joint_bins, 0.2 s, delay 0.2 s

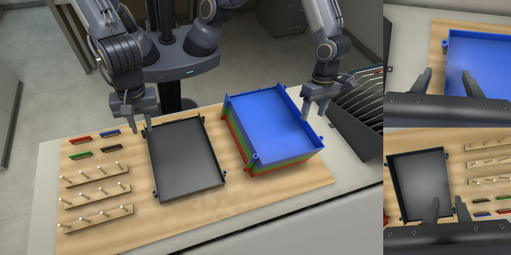R joints -12 28 -2 88 -25 59 23, 538 -189 258, 19 -2 -98, -5 -100 1, 30. L joints 17 32 -1 83 -16 36 -12, 592 390 185, 41 0 -91, 0 -100 0, 60. Torso joints 587. Base. Camera 861 -148 749, -50 17 -85, 28 96 3

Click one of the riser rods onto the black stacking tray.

140 144 126 114 128 111 120 70 128 129 128 128 128 127 128 139 128 128 128 128
